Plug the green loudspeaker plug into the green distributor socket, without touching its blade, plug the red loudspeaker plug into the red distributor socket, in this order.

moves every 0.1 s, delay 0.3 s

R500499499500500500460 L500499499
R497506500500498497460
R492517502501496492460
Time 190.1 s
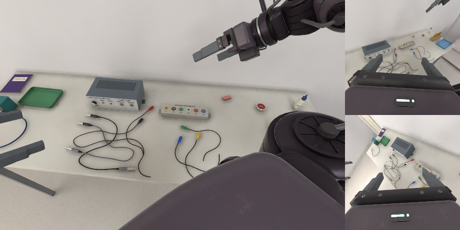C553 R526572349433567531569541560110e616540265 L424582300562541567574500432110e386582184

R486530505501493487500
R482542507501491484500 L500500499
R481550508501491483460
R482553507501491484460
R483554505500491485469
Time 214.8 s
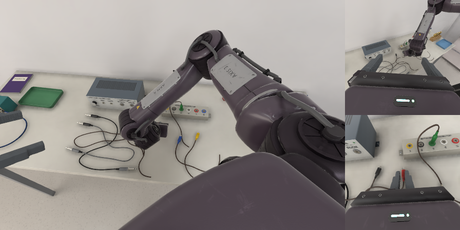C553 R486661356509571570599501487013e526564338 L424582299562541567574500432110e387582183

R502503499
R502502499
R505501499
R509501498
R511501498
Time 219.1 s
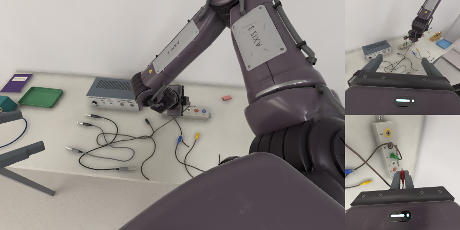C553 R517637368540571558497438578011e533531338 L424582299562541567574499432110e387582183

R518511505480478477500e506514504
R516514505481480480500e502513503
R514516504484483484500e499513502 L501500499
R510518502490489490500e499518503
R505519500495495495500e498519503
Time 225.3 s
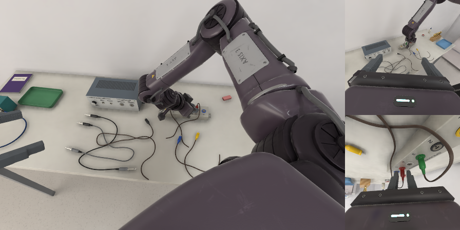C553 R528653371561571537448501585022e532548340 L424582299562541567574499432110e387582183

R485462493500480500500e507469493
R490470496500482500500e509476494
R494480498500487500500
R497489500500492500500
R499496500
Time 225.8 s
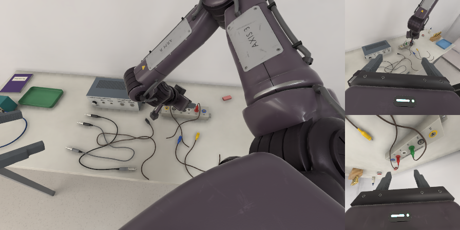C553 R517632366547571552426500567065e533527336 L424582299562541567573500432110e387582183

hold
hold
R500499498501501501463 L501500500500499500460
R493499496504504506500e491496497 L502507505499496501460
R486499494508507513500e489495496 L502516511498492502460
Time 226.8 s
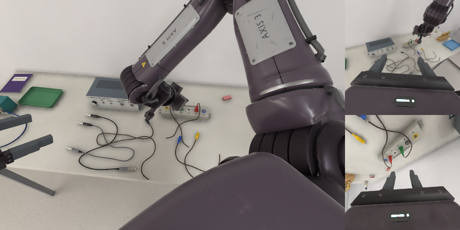C553 R508628364532571562431472567028e531524335 L424591306550546573583499444071e389586186

R478510497505516534500e515516508 L500539522495485502500
R479511497503516534500 L500540521495485502500
R480512497501516534500e524522508 L500540521495485502500
R480514497498516534500e539536509 L499541520495485502500
R480515498495517534500e550546506 L498540519496485501500
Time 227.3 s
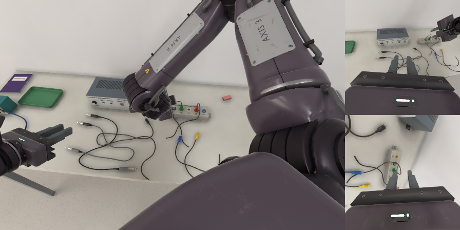C553 R495633362507573568486433573028e537530338 L424613319526554580595499470022e394596193

R482515500493517533500e548539499 L499540518496485501500
R483516500491517532500e541530496 L499540517495485501500
R482518499488516531500e535524492 L497540516495484500500
R482521499487515530500e524517493 L495540515495483500500
R483522500487514526500e511514496 L495536512495484500500
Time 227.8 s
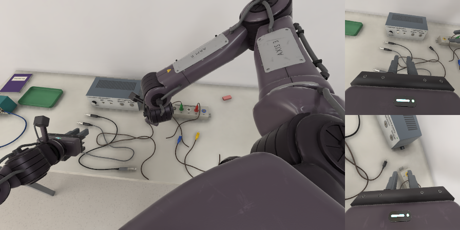C553 R484640361484574565545447572028e555547340 L423633329505561579600500494022e401604199

R485524501488511520500 L496531509495486499500
R488524501492506512500 L496523506496488499500
R492521500 L497515503498491500500
R496513499 L498509501499495500500
R499505498 L500504499
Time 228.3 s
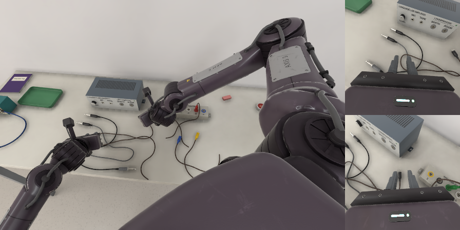C553 R474654362463574556582497558028e564558338 L421655337482569570597500526022e410610212

hold
hold
hold
hold
hold
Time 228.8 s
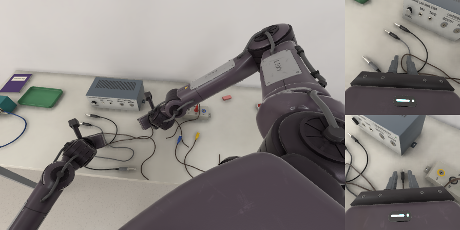C553 R473659362462574555582499558028e562559338 L421658338478571567595500532022e411611213

hold
R499499499 L500498498
hold
R499499499 L499499498
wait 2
R499506499500501501500 L499507500500498500500
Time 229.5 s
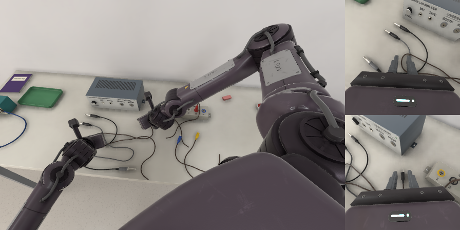C553 R473659362462574555582499558028e562559338 L421658338478571567595500532022e411611213

R499512500 L498515501500496500500e508503506
R499511499500501500500 L498514501
R499508499e496508500 L500510500
R500505498e500508499 L500505499
R501503498e501506499 L500503498
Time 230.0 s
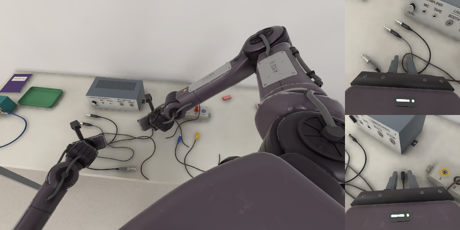C553 R472663363462574555582500557028e560561338 L420663338475571566594500535022e412611214

Re500505499
hold
hold
R500499499500500500472 L500501498500500500478
hold
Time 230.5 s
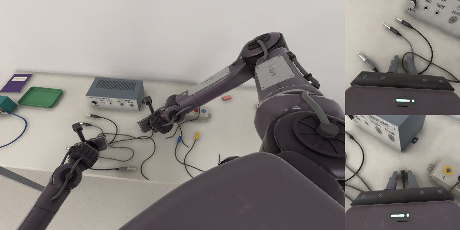C553 R472665362462574555582500557028e560564338 L420665339475570566594500535022e413612215

hold
hold
hold
hold
hold
hold
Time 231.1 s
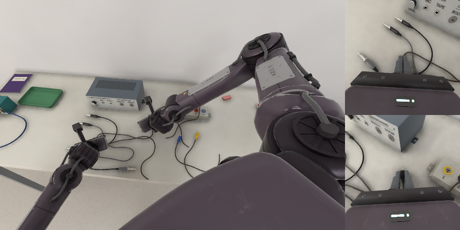C553 R472665363462574555582500557012e560564338 L420665339475570567594500535001e413612215

Re502504499
Re507511496
Re512514494
Re511516493
Re511517492
Re510516492
Re509514492
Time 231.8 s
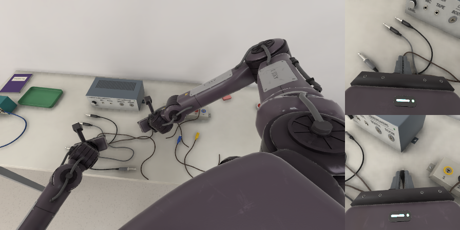C553 R472665362462574555582500557012e565570335 L420665339475570567594500535001e413612215

Re508515492
Re508515491
R500499499e506515491 L499500499
R500497500500503500500 L497497499500499500500
R499495500500507500500 L495494499500498500500
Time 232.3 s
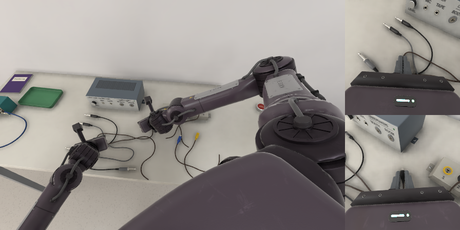C553 R472665363462574555582500557012e570578331 L420665339475570567594500535001e413612215

R496494499500514500500 L490492499500497499500
R496496499500521500500 L485493498500496499500
R495497500501527500500 L481495498500495500500
R493497500501531500500 L479496498500494500500
R493498500500532500500 L477498499500493500500
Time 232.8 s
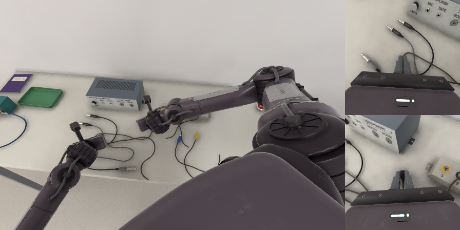C553 R471663363471575560590501543012e566585329 L416663338473571565592500538001e412611214

R495500500500533499500 L477499498500493500500
R496501499500532499500 L479500498500493500500
R496501497500529499500 L481501498500494501500
R496501498500524500500 L485502499500496501500
R497501498501518500500 L488503499501497500500
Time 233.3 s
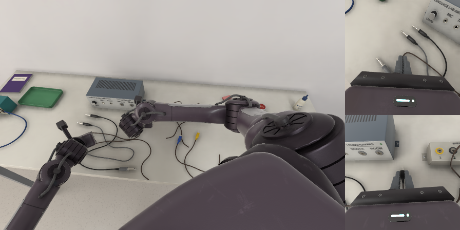C553 R468663364505575566600501491012e550604320 L406662338466571562588500548001e412611215

R499501499501511500500 L493503499501497500500
R500502499500505500500 L497503499
R500502499500502500500 L500502499
R500502499 L500502499
hold
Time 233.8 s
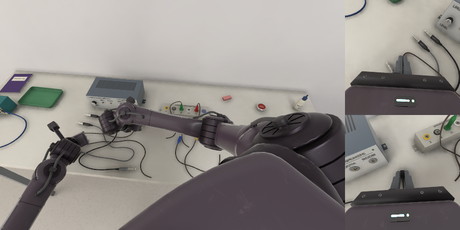C553 R467664364532574559588500452012e534610312 L398664338461570559583500555001e412610216

hold
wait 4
L501499500
hold
hold
R500500499500500500512 L501499499500500500515
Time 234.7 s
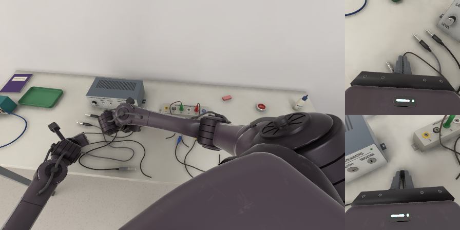C553 R466665364533574558587500451012e533610312 L398665338461570559583500555001e412610217

hold
hold
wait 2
R501499500
hold
R501496499 L500496498
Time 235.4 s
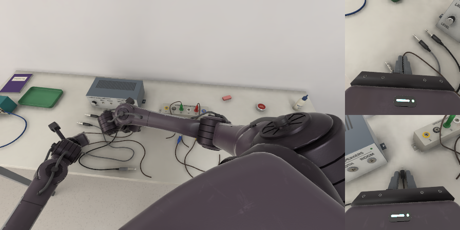C553 R466665363533574558587500451024e533610312 L398665338461571559583500555015e412610217

R500490498 L501491497
R499482495500499500500 L502483495
R499474493500497500521 L504474492500500500529
R501466490500493500500 L506466487e499503489
R503459488500489500536 L508460482500500500540
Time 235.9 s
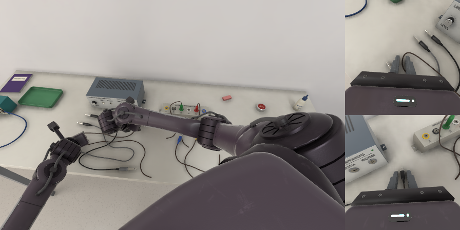C553 R466663363533574558587500451024e534611312 L398663338461571559583500555016e411610216

R505460487500486500500 L508461479500500500540
R506464487500484500500 L507464479500500500534
R506473489500485500500e516504494 L505473482
R505483493501489500500e513502497 L503484487
R503492496501493500500e507501498 L502492493
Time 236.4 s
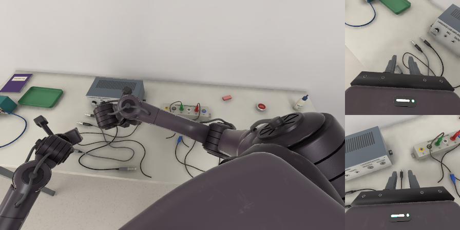C553 R467643357520575563595500469045e541616306 L402643329461570559583500555047e410611207

R501497499e501500500
Re499499501
hold
hold
R501499498
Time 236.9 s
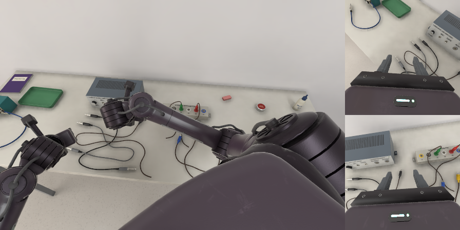C553 R468636355510574566599501484060e545617304 L403637324461571559583500555059e411613204

hold
hold
hold
hold
hold
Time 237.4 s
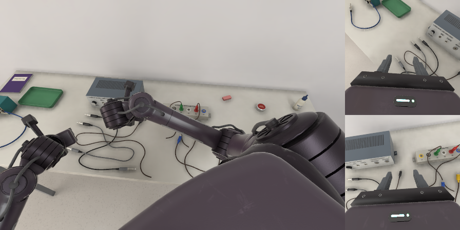C553 R469636355511574566599501484060e545617304 L403637324461571559583500555059e411612204

R501499500
hold
hold
R501500499
hold
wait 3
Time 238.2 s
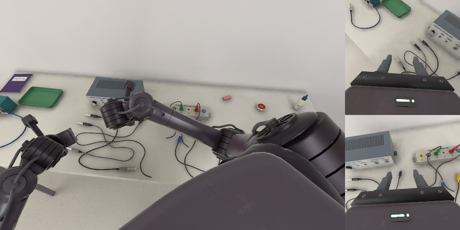C553 R469636355511574566599501484060e546617304 L403637324461571559583500555059e411612204

hold
hold
hold
hold
hold
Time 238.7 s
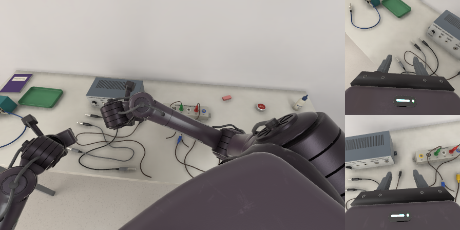C553 R469636355511574566599501484060e546617304 L403637324461571559583500555059e411612204

done
